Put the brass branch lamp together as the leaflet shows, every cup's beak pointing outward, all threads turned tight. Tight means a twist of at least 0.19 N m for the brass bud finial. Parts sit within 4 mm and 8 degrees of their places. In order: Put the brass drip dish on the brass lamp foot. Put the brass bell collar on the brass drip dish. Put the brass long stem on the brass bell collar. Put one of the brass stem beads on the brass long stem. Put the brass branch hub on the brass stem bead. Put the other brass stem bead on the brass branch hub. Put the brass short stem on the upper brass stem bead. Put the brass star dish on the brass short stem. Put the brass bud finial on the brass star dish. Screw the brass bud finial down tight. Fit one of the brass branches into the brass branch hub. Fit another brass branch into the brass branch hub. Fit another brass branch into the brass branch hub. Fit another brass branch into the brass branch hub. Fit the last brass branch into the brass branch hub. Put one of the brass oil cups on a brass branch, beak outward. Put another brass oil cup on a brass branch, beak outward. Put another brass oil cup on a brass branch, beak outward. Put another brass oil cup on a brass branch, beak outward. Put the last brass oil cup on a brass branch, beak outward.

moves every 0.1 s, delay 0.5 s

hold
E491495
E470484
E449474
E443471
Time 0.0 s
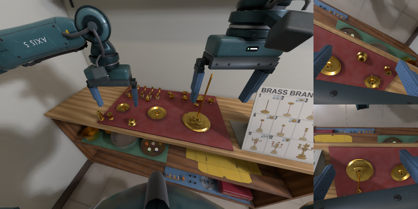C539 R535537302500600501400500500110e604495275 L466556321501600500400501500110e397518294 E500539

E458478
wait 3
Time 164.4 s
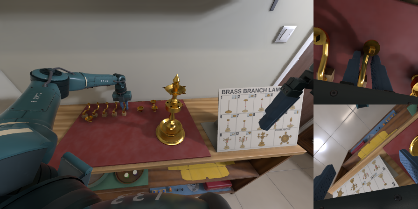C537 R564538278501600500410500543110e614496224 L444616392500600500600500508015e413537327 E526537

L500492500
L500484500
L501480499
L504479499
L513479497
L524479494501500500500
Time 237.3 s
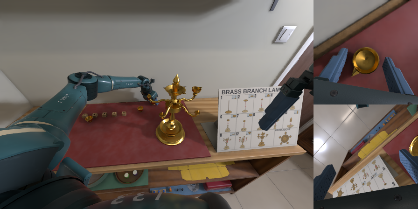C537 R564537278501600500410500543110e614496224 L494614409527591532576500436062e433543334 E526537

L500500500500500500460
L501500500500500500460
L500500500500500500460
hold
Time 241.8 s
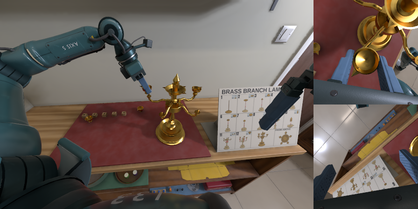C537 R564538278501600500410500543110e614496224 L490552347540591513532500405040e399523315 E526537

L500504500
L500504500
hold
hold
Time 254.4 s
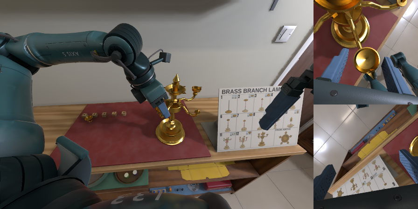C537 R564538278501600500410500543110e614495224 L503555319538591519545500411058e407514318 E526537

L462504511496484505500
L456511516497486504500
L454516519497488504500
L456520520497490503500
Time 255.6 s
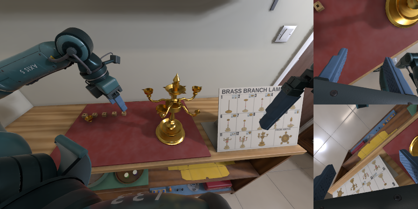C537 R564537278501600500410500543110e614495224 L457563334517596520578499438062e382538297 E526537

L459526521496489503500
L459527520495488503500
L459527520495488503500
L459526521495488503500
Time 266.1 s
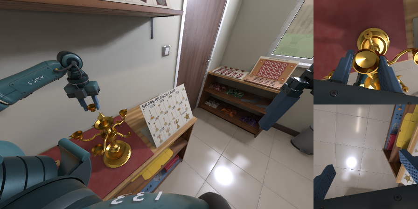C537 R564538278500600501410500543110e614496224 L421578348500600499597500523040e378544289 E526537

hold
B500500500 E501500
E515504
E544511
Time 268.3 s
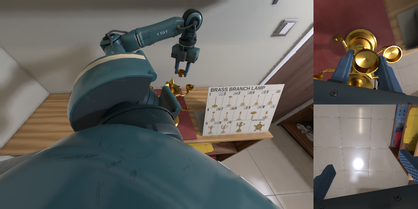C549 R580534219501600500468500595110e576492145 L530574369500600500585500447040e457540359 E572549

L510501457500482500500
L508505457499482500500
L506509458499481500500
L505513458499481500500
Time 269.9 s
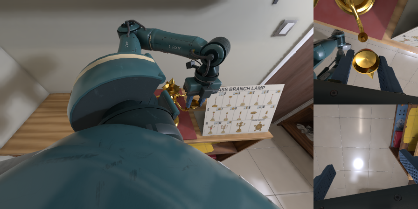C549 R580534219501600500468500595110e575492145 L538583323500600500599500514040e474532364 E572549

L496502505500501500500
L493505510
L492507511500501500500
L493508509500501500500
L496507504500501500500
L499506501
L500505500
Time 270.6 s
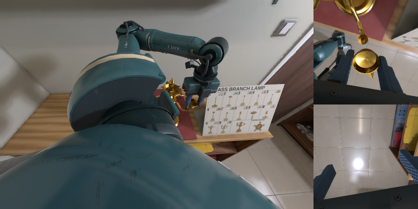C549 R580534219501600500468500595110e575492145 L537584325500600500599500513040e472533364 E572549

L500504500
L500504500
L500504500
L500503500
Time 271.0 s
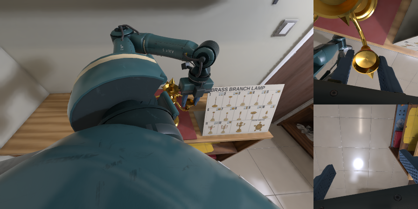C549 R580534219501600500468500595110e576492145 L535587328500600500599500512040e467536363 E572549

hold
hold
hold
L500502499
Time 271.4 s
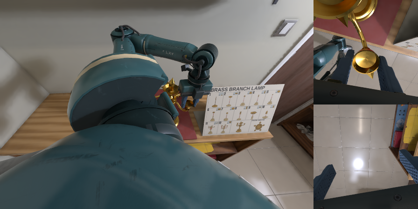C549 R580534219501600500468500595110e576492145 L535589328500600500599500512040e467536363 E572549

hold
hold
hold
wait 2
L501501500
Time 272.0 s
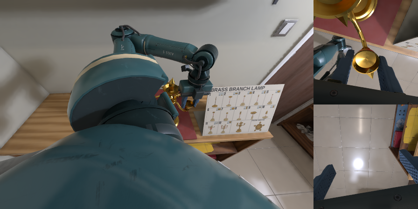C549 R580534219501600500468500595110e576492145 L535589328500600500599500512040e467536363 E572549

L501501501
L501502501
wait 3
L500501500
L500502500
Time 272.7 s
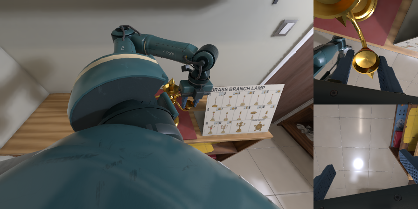C549 R580534219501600500468500595110e575492145 L535589328500600500599500512040e467536363 E572549

L500502500
hold
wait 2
L500503500
L500505501
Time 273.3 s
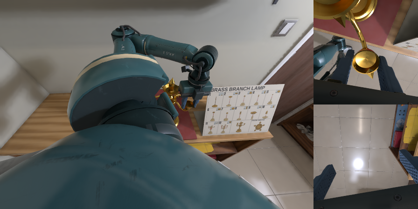C549 R580534219501600500468500595110e576492145 L535590328500600500599500512040e468536363 E572549

L500504501
hold
hold
L500503501500500500518
hold
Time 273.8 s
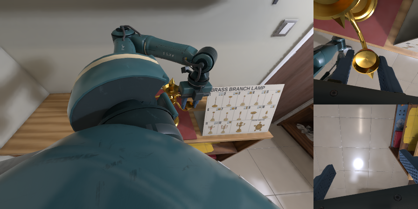C549 R580534219501600500468500595110e576492145 L535591328500600500599500512040e468536363 E572549

L499502501
hold
hold
hold
hold
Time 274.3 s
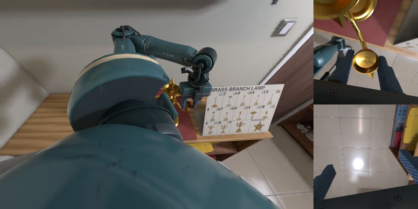C549 R580534219501600500468500595110e576492145 L535591328500600500599500512040e467536363 E572549

L500492500
L500484500
L501479501
L502478505500500500504
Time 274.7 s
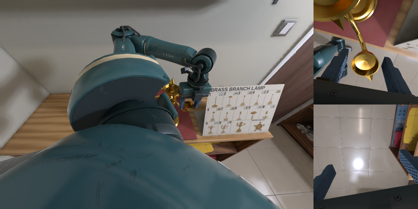C549 R580534219501600500468500595110e576492145 L535592328500600500599500512058e467536363 E572549

L506477515
L509479527
L512485539499499500500
L513492547
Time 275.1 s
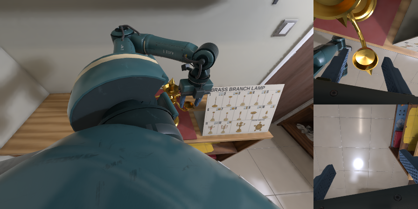C549 R580534219501600500468500595110e576492145 L535587328500600500599500512058e467536363 E572549

L512501550500499500500
L511509549
L509517548
L507524546501499500500
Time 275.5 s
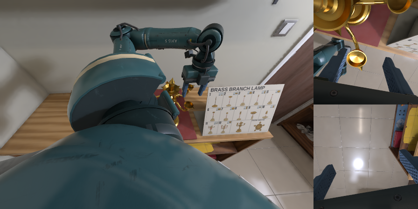C549 R580534219501600500468500595110e575492145 L539577340500600499599500512062e467535363 E572549

L504530542
L502536538
Re500500500 L500540535e506499501
L499542532501499500500e508498501
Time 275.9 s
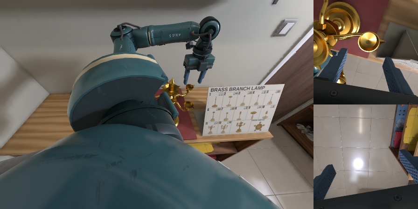C549 R580534219501600500468500595110e575492145 L543580361500600498599500513062e468535363 E572549

L498542530
L496544528501499500500
L496545528
L496545528
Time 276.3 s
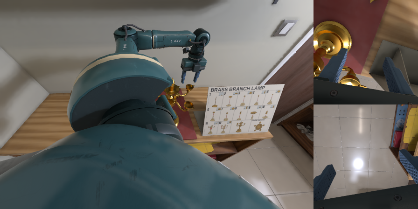C549 R580534219501600500468500595110e576492145 L544593376500600498599500514062e470536363 E572549

L495545528502499500500
L495542527
L496534522
L497524516
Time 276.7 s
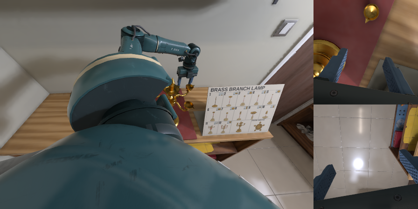C549 R580534219501600500468500595110e575492145 L544611390500600499599500516062e474536364 E572549

L499513508
hold
hold
L499500500
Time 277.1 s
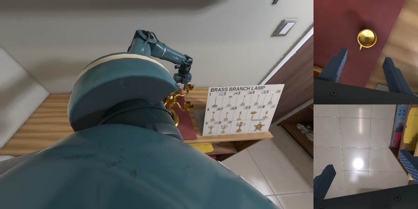C549 R580534219501600500468500595110e575492145 L542630401500600500599500517062e484539365 E572549

hold
hold
hold
L499501500
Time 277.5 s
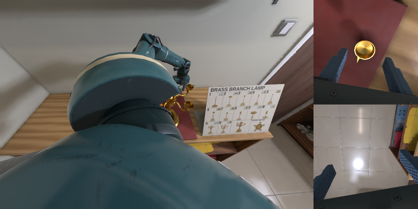C549 R580534219501600500468500595110e576492145 L541634404500600500599500516062e489542364 E572549

hold
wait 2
L500510498500501500500
L501519497500502500500
L501522498500502500500
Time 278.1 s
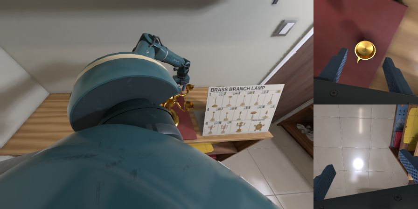C549 R580534219501600500468500595110e575492145 L541635404500600500599500516062e489542364 E572549

L501521499500502500500
L500518500e512507498
L500513500
L500507500
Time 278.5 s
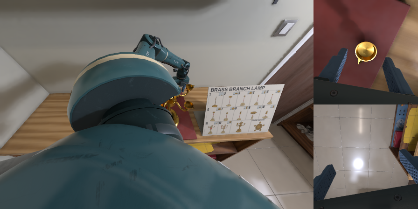C549 R580534219501600500468500595110e576492145 L541638404500600500599500515062e489542364 E572549

hold
hold
hold
hold
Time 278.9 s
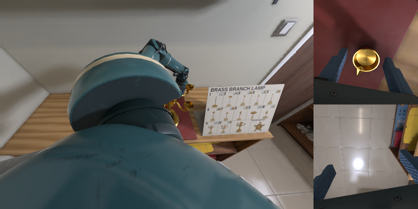C549 R580534219501600500468500595110e576492145 L541646403500600500599500513062e494546363 E572549

L500500500500500500460
L500500500500500500460
L500500500500500500460
L500500500500500500460
L500500500500500500460
L500500500500500500490
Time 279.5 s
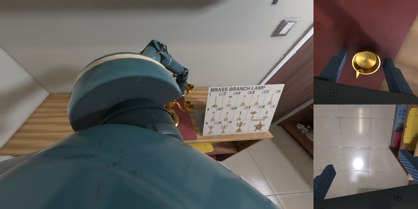C549 R580534219501600500468500595110e575492145 L541648403500600500599500513062e495547363 E572549

L500500500500500500490
L500500500500500500490
hold
hold
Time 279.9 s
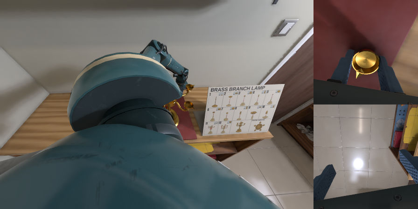C549 R580534219501600500468500595110e575492145 L541648403500600500599500513040e495547363 E572549

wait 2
L500491500
L500483500500502500500
L498483499500512500500
L496485497500524500500
L494482496499531500500
L492477495499535500500
L489473494499537500500
L487470493499537500500
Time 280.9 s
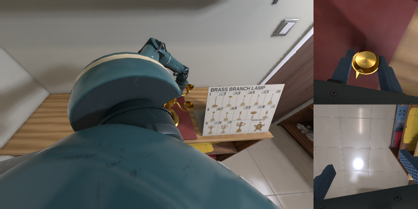C549 R580534219501600500468500595110e575492145 L541643403500600500600500510040e492544364 E572549

L485467492499537500500
L485467492499537501500
L486468493499537501500
L487470493499537500500
